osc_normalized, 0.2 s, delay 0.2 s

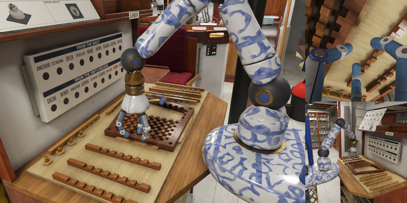R 442 137 77, -1 2 -100, 0 100 2, 42, tips 0 -15 147, 31 18 147, -31 18 147. Base. Camera 143 677 487, 37 -83 -43, -92 -39 -2

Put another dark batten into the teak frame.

[0.038, 0.287, -0.002, -0.003, -0.005, 0.000, 0.41, 0.000, 0.000, 0.000, 0.000, 0.000, 0.000, 0.000, 0.000, 0.000, 0.000, 0.000, 0.000]
